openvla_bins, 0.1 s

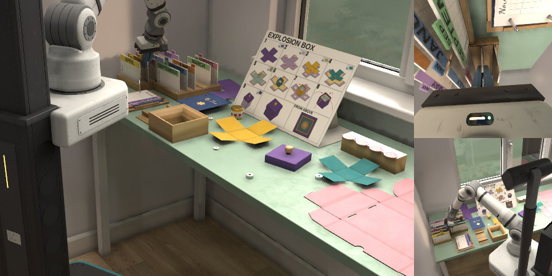R -232 -281 2240, -28 69 67, -80 22 -56, 3. Base. Camera 713, 3 -92 -40

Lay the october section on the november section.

128 121 125 128 128 128 0 128 128 128
